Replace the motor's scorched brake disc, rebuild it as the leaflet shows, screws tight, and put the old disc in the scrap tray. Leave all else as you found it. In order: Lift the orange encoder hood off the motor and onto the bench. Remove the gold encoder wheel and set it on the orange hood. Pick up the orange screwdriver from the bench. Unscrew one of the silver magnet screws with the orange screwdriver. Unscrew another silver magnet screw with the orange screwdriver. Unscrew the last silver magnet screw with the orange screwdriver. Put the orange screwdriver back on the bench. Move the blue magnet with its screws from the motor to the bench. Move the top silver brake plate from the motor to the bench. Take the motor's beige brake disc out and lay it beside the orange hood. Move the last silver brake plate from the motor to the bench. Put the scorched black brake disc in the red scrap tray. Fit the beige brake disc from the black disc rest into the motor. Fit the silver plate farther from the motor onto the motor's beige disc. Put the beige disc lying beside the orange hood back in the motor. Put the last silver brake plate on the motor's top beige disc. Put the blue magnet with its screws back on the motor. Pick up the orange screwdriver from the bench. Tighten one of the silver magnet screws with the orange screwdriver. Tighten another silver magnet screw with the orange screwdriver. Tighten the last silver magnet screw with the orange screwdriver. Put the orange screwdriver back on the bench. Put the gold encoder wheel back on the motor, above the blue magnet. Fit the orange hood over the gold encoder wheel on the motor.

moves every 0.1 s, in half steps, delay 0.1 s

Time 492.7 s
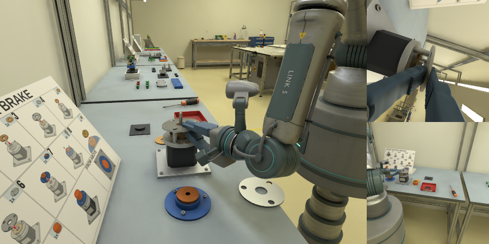C522 R503561391440510580494400508005e572469367

R502502500
R502502500
R502502500
R504502499
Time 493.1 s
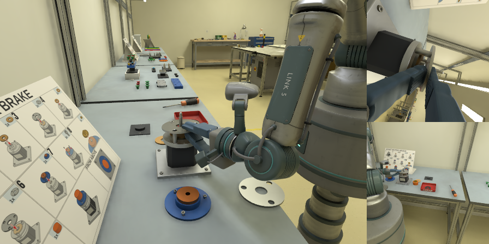C522 R502562390440510580494401508005e572470367

R504504499498500498500
R502504500
R502500500
hold
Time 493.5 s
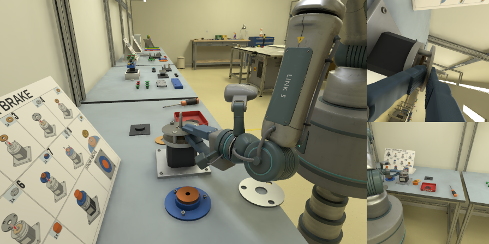C522 R502563390441512580493401509005e572470367

hold
R507492496500498500510
R509488492500498500505
R512488489
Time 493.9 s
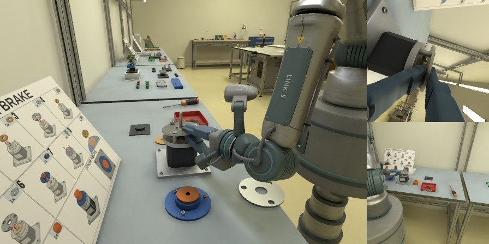C522 R503563390440512579492401509007e572470367

R514494487500500500500
R509502494
R506502497
R507504496
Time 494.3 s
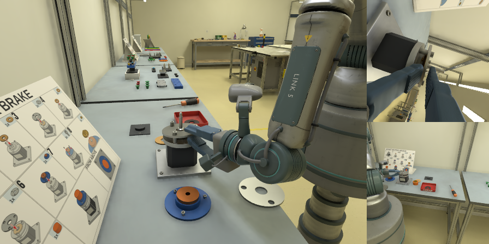C522 R504563388440512579492401509011e573470366

R507504496
R507504495
R511502492
R515500485
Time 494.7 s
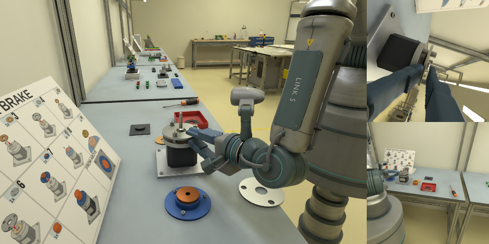C522 R506565386440512579492401509011e574471364

R518496480
R514494487
R507496496
hold
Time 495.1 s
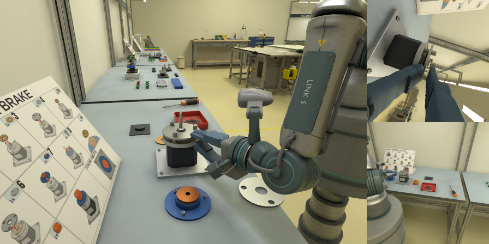C522 R508564383440512579492401509011e576471362

hold
R502498502500500500540
R502496502500500500540
R502496502500500500540
R502496502498500500540
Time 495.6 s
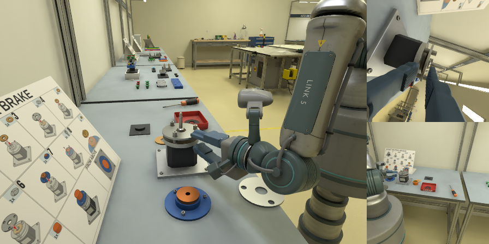C522 R508564383440512579492401509045e576471362

R502498502498500500523
hold
hold
hold
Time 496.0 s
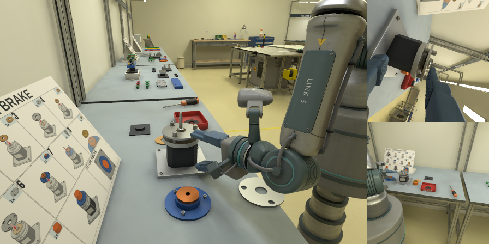C522 R508564383440512579492401510074e576471362

R502494502
R506478499
R509458494
R516432499498502500500
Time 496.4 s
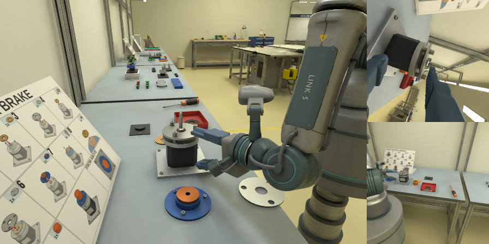C522 R509560382440512579492401510074e578467363

R522414510496506499500
R527404533489514498500
R529404555483520495500
R529414574475528495500
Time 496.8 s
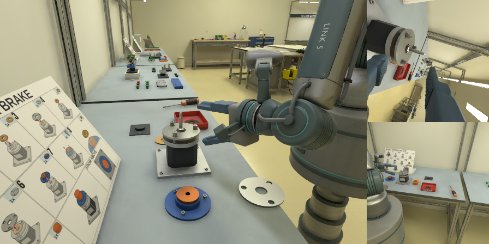C522 R514541389447520583491402518074e585448373

R529432584469536496500
R521466588461542498500
R512498583457544498500
R503524575456546503500
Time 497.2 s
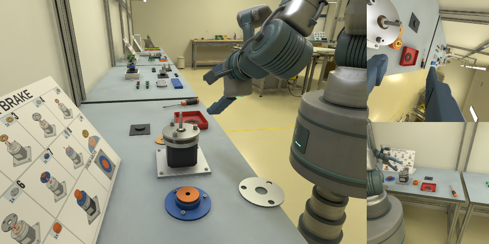C522 R518533407472546585498412547074e588434391

R495536566453548507500
R489538559451548512500
R482534554452548514500
R474532552453548519500
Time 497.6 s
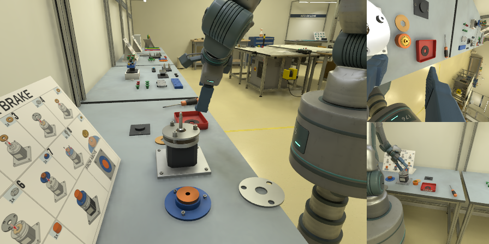C522 R515541420496573569525434571074e583432405

R461536550454548523500
R446548549458546525500
R436564547462544526500
R433580544470536524500
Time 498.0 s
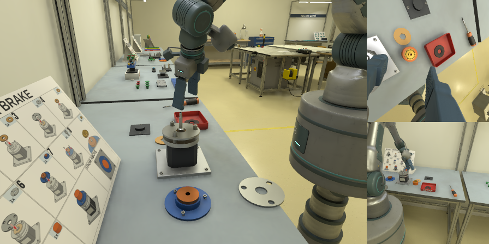C522 R503553430501591542561466572074e576434417

R436588537478526521500
R443588530483520518500
R450582526489516514500
R465566519492510510500
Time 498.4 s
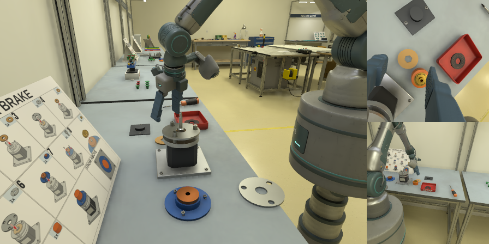C522 R490572438496595530576484562074e563446424

R478546511495504507500
R491520504497502505500
R500504502
hold
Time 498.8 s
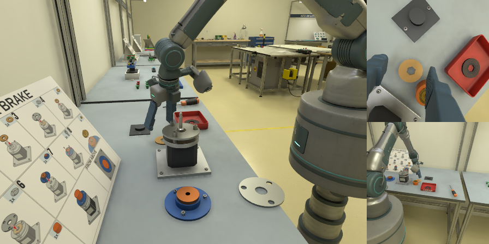C522 R486578439494596527579488561074e560450426

R502498500
hold
hold
R502518502
R504540501
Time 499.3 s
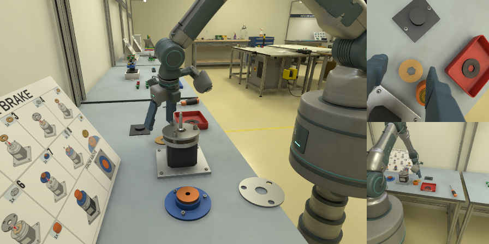C522 R486580439493596527578488561074e559451425

R503552504
R502550502
R502538500500502500500
R500524500
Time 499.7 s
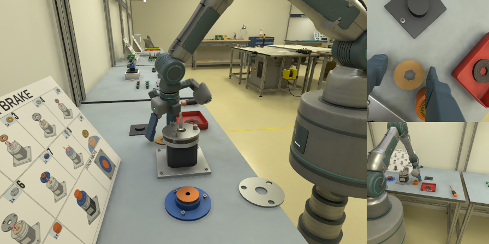C522 R486591439494596528579487560074e554457425

R500512500
hold
hold
R502502502502500500485
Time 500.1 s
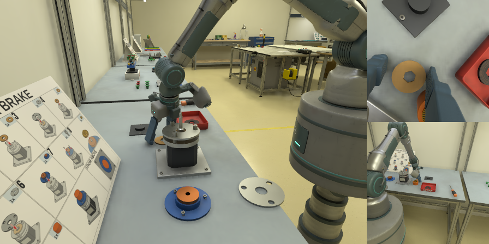C522 R486592439494596527579488560074e553458425

hold
hold
hold
hold
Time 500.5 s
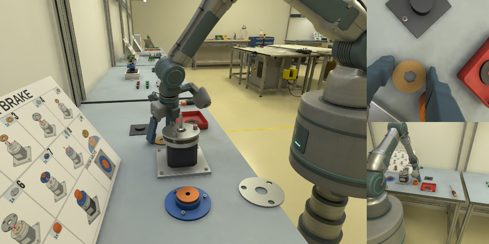C522 R485592439493596527579489560062e554458425

R509504506502500498500
R507496507
R507482505502500498496
R504454499502500498500
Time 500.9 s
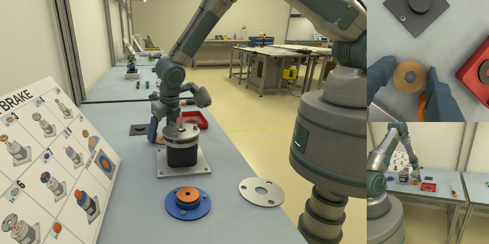C522 R486591439493596527579488560062e554457425

R503426493
R505404483
R510390467
R515386454
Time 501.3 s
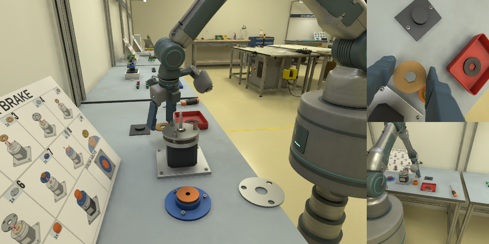C522 R487571435493596528579488560062e563446423

R520388445
R524396436
R532406426500500500500
R541434417
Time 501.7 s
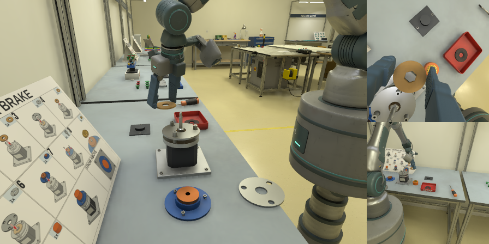C522 R492549421493596528579488561062e575435418

R550472413
R548506423500498498500
R538524446
R523522473
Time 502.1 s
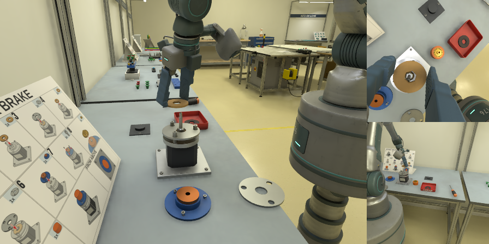C522 R501548405493596529578487561062e580432411

R511510492
hold
hold
hold
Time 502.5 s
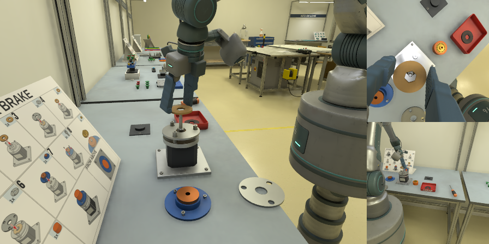C522 R502550403494596528578488561062e580432410

R502518502
R502536500500500502500
R502546502
R502544502
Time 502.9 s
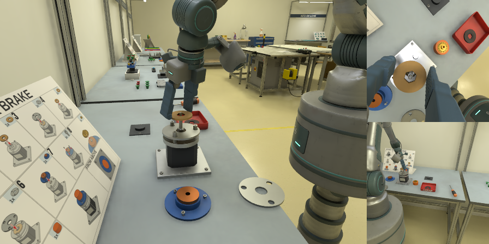C522 R502557403493596528578488561062e577435409

R502534502
R502522502
R502514502
R504512501
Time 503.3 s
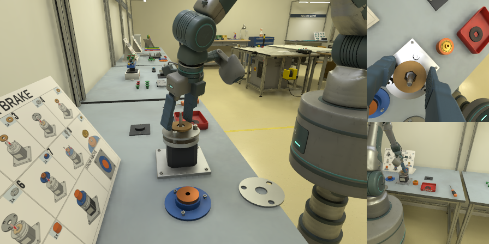C522 R502563403493596528578488561062e574437408

R504508501
hold
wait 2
R502496502500500500511
hold
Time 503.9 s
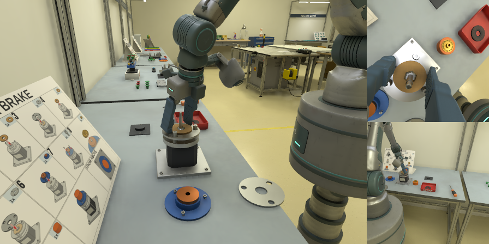C522 R502564403493596528578488561062e574438408

hold
hold
hold
R502498502
R504488501
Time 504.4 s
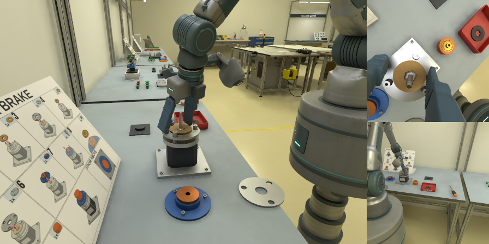C522 R502564403493596528578488561073e574438408

R505468503
R509442504
R513422504
R536424495507492496500
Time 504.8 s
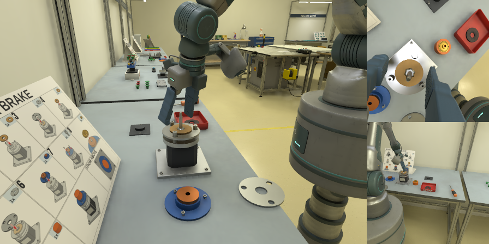C522 R503553404493596528578488561073e580433410

R575446485518478490500
R603472476530466486500
R613494474538458484500
R607512473542450484500
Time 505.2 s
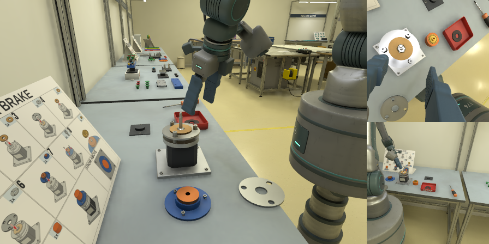C522 R523546399492589545561469573073e592427404

R597528473544444485500
R584536471544442487500
R573538469545440489500
R563536467541438492500
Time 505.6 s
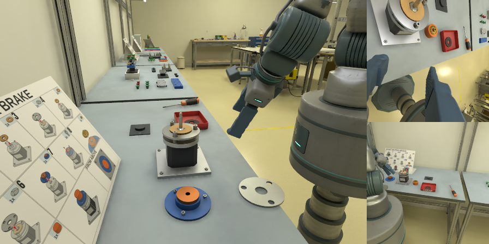C522 R541554392475572565522439576073e597430388

R557532466538438497500
R552528463534438497500
R549528460532438498500
R546530454531436500500
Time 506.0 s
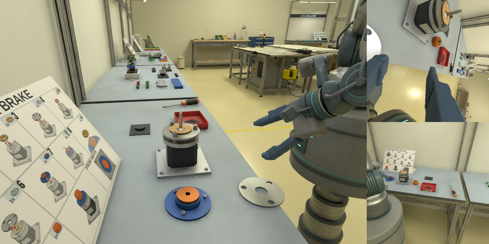C522 R553561383445554563488420558073e605437371

R545534448529436500500
R542546443526436499500
R538562435524436497500
R530574435520442498500
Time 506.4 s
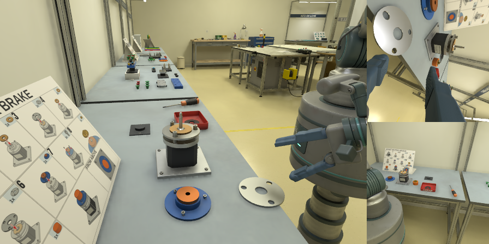C522 R562572370419543540466410528073e617450353

R521578439516452499500
R511568451510466498500
R506552466506478497500
R502530481504486497500
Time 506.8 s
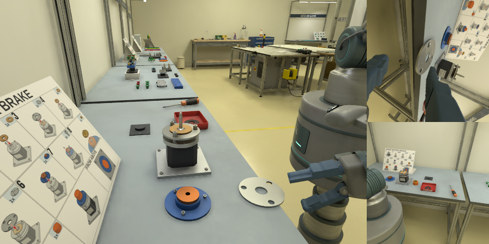C522 R565587359411540520461409509073e622466341

R502512491
hold
hold
hold
hold
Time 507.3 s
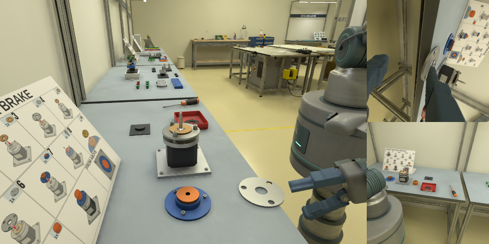C522 R565589358411541518460409508073e622467341

hold
R498498502
hold
hold
hold
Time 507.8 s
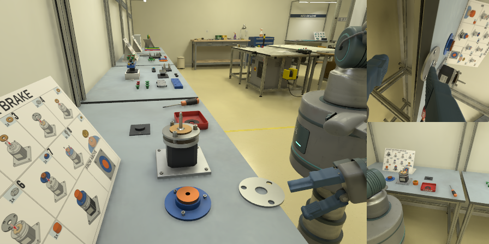C522 R564589358411541518460409508073e621467341

R498498500503506516460
R493500497506510531460
R487502494510514541460
R481504498511516545460
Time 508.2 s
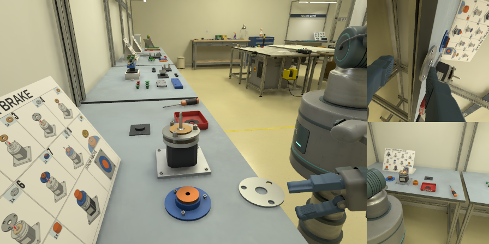C522 R563589357406522526478403506041e623480335

R475508507511510537473
R470510512509504527500
R470508512505500515500
R477506509
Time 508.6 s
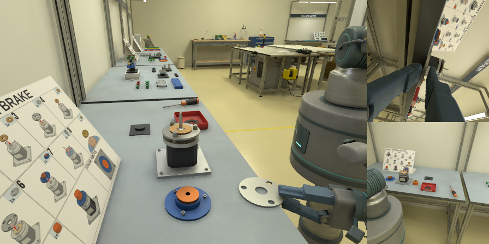C522 R556591359405500532500400500014e617496332

R489500506
R498498502
hold
hold
R502498502498500500486
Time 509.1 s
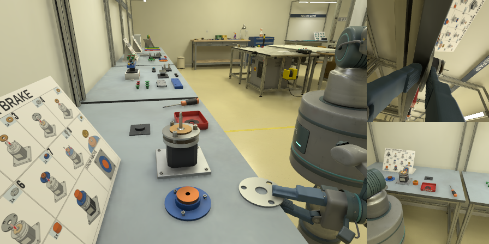C522 R555592359405500531500400500014e615497333

hold
hold
hold
R500492502
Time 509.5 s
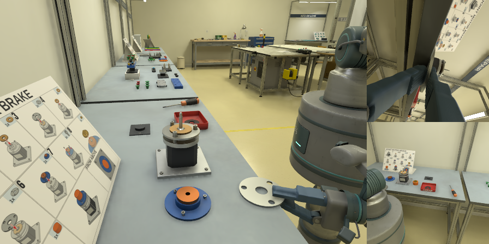C522 R555592359405501531500400501005e615497332

R500478502
R501460504
R500434508500504502500
R493410518500508502500
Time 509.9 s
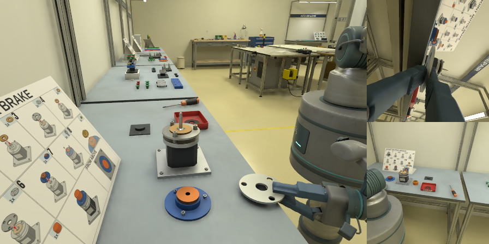C522 R554586360405501531499400501005e615489334

R476398533500518502500
R460394547501526504500
R443400550503530504500
R432408550503530504500
